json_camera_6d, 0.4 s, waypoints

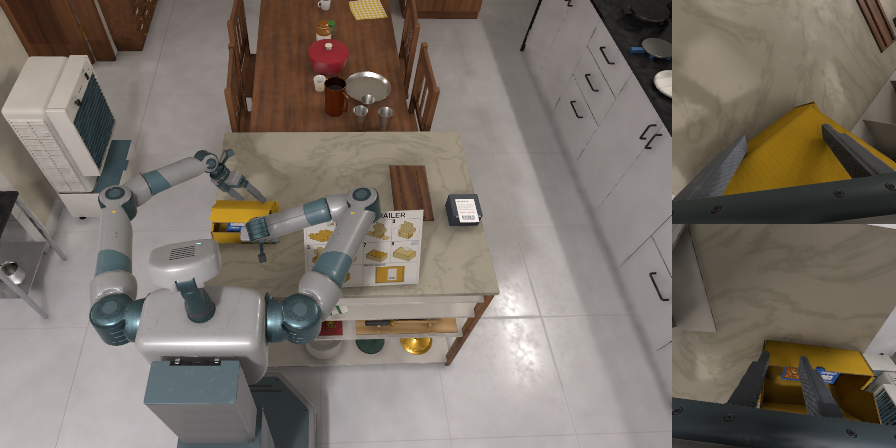R -267 58 1802, -10 15 98, -100 -3 -9, 45. L -331 -97 1936, 50 48 71, 80 6 -60, 115. Base. Camera 1637, 3 -57 -82
{"right": {"position": [-0.267, 0.058, 1.802], "rotation": [-0.020, 0.988, -0.151, -0.995, -0.035, -0.091], "gripper": 0.045}, "left": {"position": [-0.331, -0.097, 1.936], "rotation": [0.334, -0.873, 0.356, 0.796, 0.059, -0.602], "gripper": 0.115}, "base": [0.000, 0.000, 0.000]}

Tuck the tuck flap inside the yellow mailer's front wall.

{"right": {"position": [-0.298, 0.065, 1.789], "rotation": [0.002, 0.884, -0.467, -0.988, -0.070, -0.137], "gripper": 0.045}, "left": {"position": [-0.330, -0.094, 1.943], "rotation": [0.350, -0.867, 0.354, 0.789, 0.069, -0.610], "gripper": 0.115}, "base": [0.000, 0.000, 0.000]}
